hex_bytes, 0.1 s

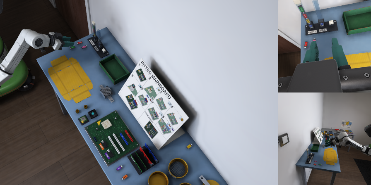R -316 1407 1091, 66 60 46, 57 0 -82, 31. Base. Camera 2425, 5 88 48, 100 -6 0

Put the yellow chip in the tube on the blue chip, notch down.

800800800800800800ABF85B7DB812
